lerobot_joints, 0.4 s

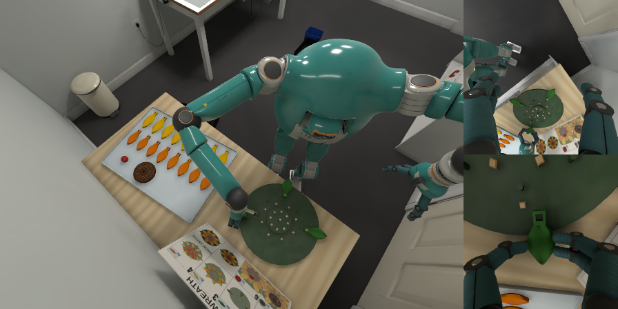R joints 89 69 -83 102 -94 72 -121, 488 -251 805, 0 0 -100, 100 -9 0, 34, tips 0 -26 129, 12 24 130, -12 25 130. L joints 120 86 -75 128 -64 93 90, 359 223 1059, 0 1 -100, 93 36 0, 126, tips 0 75 145, 12 -74 147, -12 -74 147. Torso joints 438. Base. Camera 640 -198 1711, -40 -14 -90, -24 97 -5
{"right_j1.pos": 88.6, "right_j2.pos": 68.5, "right_j3.pos": -82.6, "right_j4.pos": 102.0, "right_j5.pos": -93.8, "right_j6.pos": 71.7, "right_j7.pos": -120.9, "right_grip.pos": 27, "right_thumb_x.pos": 0.0, "right_thumb_y.pos": -26.4, "right_thumb_z.pos": 129.3, "right_index_x.pos": 11.5, "right_index_y.pos": 24.3, "right_index_z.pos": 130.2, "right_middle_x.pos": -11.5, "right_middle_y.pos": 25.4, "right_middle_z.pos": 130.1, "left_j1.pos": 119.7, "left_j2.pos": 86.1, "left_j3.pos": -74.8, "left_j4.pos": 127.6, "left_j5.pos": -63.6, "left_j6.pos": 93.1, "left_j7.pos": 90.3, "left_grip.pos": 100, "left_thumb_x.pos": 0.0, "left_thumb_y.pos": 75.1, "left_thumb_z.pos": 145.4, "left_index_x.pos": 11.5, "left_index_y.pos": -74.1, "left_index_z.pos": 146.5, "left_middle_x.pos": -11.5, "left_middle_y.pos": -74.1, "left_middle_z.pos": 146.5, "t1.pos": 438.4, "forward.pos": 0.0, "left.pos": 0.0, "turn_left.pos": 0.0}

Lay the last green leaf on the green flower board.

{"right_j1.pos": 89.3, "right_j2.pos": 67.2, "right_j3.pos": -83.5, "right_j4.pos": 105.7, "right_j5.pos": -96.1, "right_j6.pos": 73.8, "right_j7.pos": -115.7, "right_grip.pos": 15, "right_thumb_x.pos": 0.0, "right_thumb_y.pos": -23.6, "right_thumb_z.pos": 128.0, "right_index_x.pos": 11.5, "right_index_y.pos": 21.8, "right_index_z.pos": 129.3, "right_middle_x.pos": -11.5, "right_middle_y.pos": 22.6, "right_middle_z.pos": 129.1, "left_j1.pos": 119.7, "left_j2.pos": 86.1, "left_j3.pos": -74.8, "left_j4.pos": 127.6, "left_j5.pos": -63.6, "left_j6.pos": 93.1, "left_j7.pos": 90.3, "left_grip.pos": 100, "left_thumb_x.pos": 0.0, "left_thumb_y.pos": 75.1, "left_thumb_z.pos": 145.4, "left_index_x.pos": 11.5, "left_index_y.pos": -74.1, "left_index_z.pos": 146.5, "left_middle_x.pos": -11.5, "left_middle_y.pos": -74.1, "left_middle_z.pos": 146.5, "t1.pos": 438.4, "forward.pos": 0.0, "left.pos": 0.0, "turn_left.pos": 0.0}
